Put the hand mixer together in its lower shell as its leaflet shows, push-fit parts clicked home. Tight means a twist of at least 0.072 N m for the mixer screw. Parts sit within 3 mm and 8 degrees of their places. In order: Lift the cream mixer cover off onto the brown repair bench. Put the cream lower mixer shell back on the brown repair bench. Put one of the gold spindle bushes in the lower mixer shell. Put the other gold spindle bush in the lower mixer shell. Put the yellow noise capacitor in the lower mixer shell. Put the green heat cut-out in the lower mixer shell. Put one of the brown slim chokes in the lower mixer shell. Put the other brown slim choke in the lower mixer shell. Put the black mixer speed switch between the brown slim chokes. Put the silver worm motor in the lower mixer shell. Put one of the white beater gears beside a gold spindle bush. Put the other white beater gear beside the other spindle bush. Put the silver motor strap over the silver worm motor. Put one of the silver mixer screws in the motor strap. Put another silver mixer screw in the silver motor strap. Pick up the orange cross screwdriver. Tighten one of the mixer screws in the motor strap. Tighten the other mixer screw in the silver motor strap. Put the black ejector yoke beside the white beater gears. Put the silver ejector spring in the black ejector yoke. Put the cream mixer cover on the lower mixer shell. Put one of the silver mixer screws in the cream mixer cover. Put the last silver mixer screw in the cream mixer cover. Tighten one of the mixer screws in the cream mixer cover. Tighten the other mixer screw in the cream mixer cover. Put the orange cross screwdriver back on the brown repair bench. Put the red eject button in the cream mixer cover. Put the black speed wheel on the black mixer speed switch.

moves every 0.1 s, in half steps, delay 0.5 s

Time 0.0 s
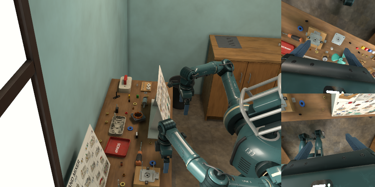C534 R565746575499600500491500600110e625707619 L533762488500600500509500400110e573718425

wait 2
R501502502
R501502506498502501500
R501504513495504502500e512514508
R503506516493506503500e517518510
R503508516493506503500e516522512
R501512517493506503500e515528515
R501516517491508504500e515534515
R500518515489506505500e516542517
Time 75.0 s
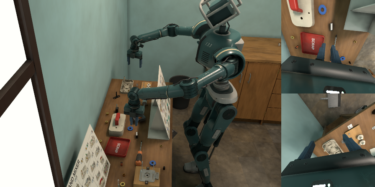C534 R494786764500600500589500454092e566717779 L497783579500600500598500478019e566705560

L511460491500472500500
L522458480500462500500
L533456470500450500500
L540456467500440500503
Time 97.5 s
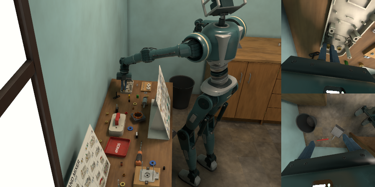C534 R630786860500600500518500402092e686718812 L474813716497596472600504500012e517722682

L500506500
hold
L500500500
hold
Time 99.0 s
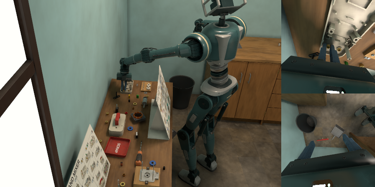C534 R630786860500600500518500402092e686718812 L474814716496596473600504500017e517722682

L500474500
L499458498
L502452495502500499503
L515464469510500498500
L529482441518500496500
L536494427526498495500
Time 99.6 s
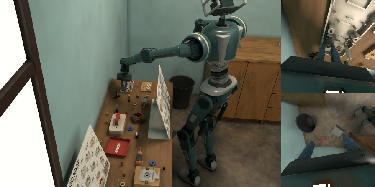C534 R630786860500600499518500402092e686718812 L474813716496596473600504500018e517722681

L537502431528498494500
L532508444524500496500
L525512458516500497500
L515514474510500498500
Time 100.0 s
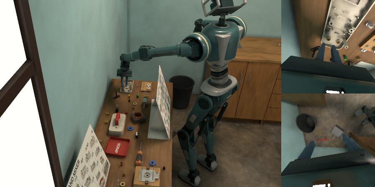C534 R630787860500600499518499402092e686718812 L476805713496597476600504500021e512714672

L505512487
L502508495
L501506497
hold
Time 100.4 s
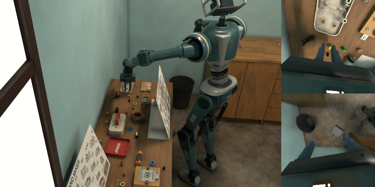C534 R630786860500600499518500402092e686718812 L483805699499600495600501501021e512709645

L500502500502500499500
hold
hold
hold
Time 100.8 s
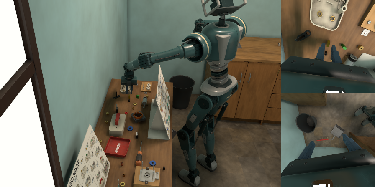C534 R630786860500600499518500402092e686718812 L485807695500600499600500501021e513710640

hold
hold
L500508500500498500500
L501516497
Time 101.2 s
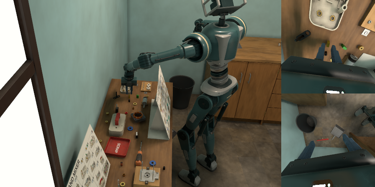C534 R630786860500600500518500402092e686718812 L486808695500600500600500501021e513710640

L501516497
L500514500
L500510500
L500506500500500500479
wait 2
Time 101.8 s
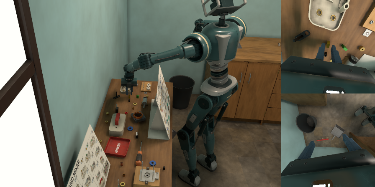C534 R630786860500600500518500402092e686718812 L486810695500600500600500502021e513711640

hold
hold
hold
L500486500
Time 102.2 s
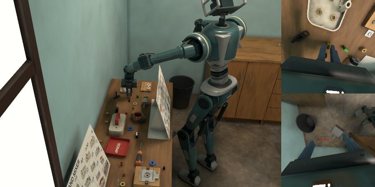C534 R630786860500600500518500402092e686718812 L486812695500600500600500502010e513712641

L500468500
L501448502
L500434511500502500500
L502430539498504501500
L504436568497506499500e487478541
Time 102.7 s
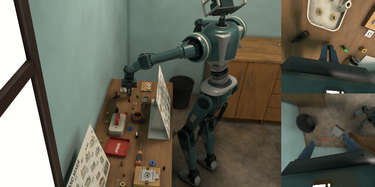C534 R630786860500600500518500402092e686718812 L486812695500600500600500502008e513712641

L505460592499508498500
L507486600500508500500
L507508586500506500500
L505518566500504500500
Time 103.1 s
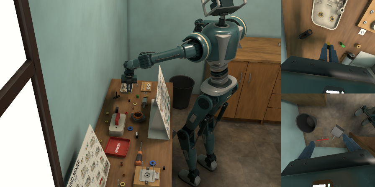C534 R630786860500600500518500402092e686718812 L486801696500600500600500501008e513707638

L502520539
L501518517
L500512504
L500506500
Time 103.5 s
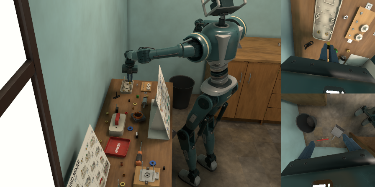C534 R630786860500600500518500402092e686718812 L487792714500600499600500496008e510706651

L500502500
L500502500
hold
hold
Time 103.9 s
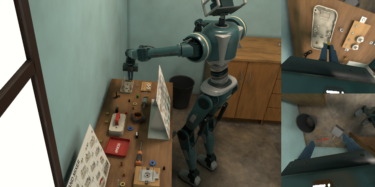C534 R630786860500600500518500402092e686718812 L487796724500600499600500494008e510709661

hold
hold
hold
L500514500
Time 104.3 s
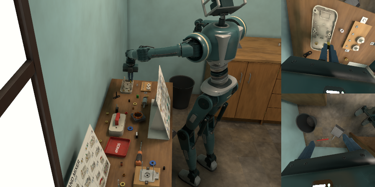C534 R630786860500600500518500402092e686718812 L487797724500600499600500494008e510709661

L501530502500502500500
L503540501
L501544502
L501534502
L500520500
L500510500
hold
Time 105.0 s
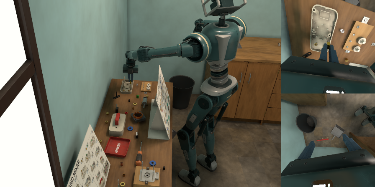C534 R630786860500600500518500402092e686718812 L487800724500600499600500493008e511711662

L500502500
hold
L500500500
hold
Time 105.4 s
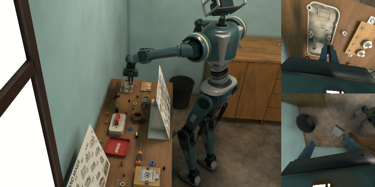C534 R630786860500600500518500402092e686718812 L487807724500600499600500493008e512715665

hold
hold
hold
L500502500
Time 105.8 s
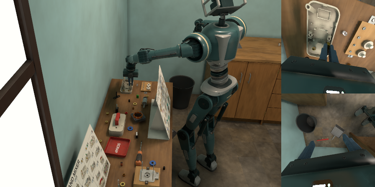C534 R630786860500600500518500402092e686718812 L487808724500600499600500493008e512715665

L500504500
L500508500
L500508500
L500508500
L500508500
L500508500
L500508500
hold
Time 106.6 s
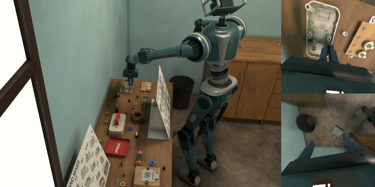C534 R630786860500600500518500402092e686718812 L487809724500600499600500493008e512716665

L500500500
hold
hold
hold
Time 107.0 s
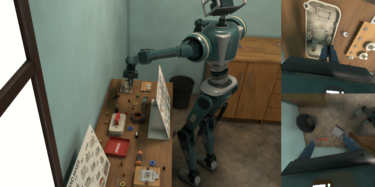C534 R630786860500600500518500402092e686718812 L487810725500600499600500493008e512717666

hold
hold
L500502500
L500506500
L500512500
L500516500
hold
L502518499
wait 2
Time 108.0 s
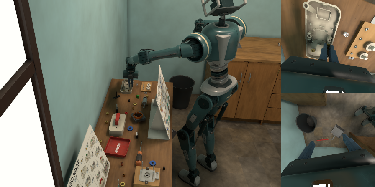C534 R631786860500600500518500402092e686718812 L487811725500600499600500493008e512717666

hold
hold
hold
hold
hold
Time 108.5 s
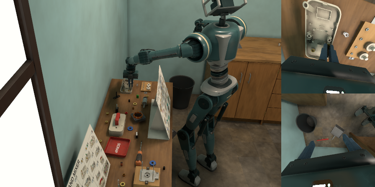C534 R631786860500600500518500402092e686718812 L487811725500600499600500493008e512717666

hold
L502512499
L501508497500500500510
L501508497500500500505
hold
L500506500
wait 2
L499504498
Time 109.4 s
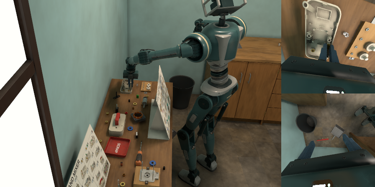C534 R631786860500600500518500402092e686718812 L487811724500600500600500493013e512717666

L499490498
L499472498
L500446500
L502434495500496500503
L512448473499476498500
L523470448499452498505
